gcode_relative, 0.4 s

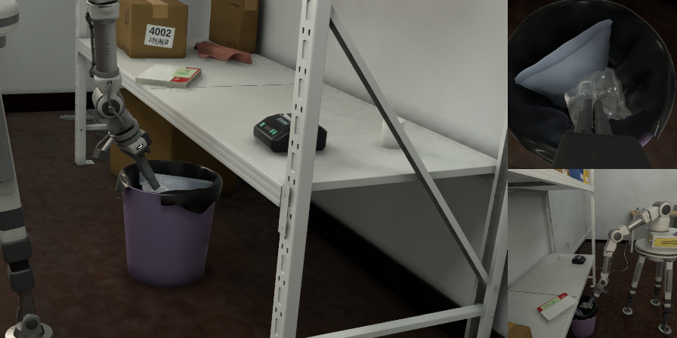R 511 210 245, 49 10 -87, 20 -98 0, 2. Camera -74 -1424 878, 44 84 -32, 90 -44 8

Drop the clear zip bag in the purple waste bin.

G91 G1 X0.0 Y0.0 Z0.0 A0.0 B0.0 C0.0 S41.8
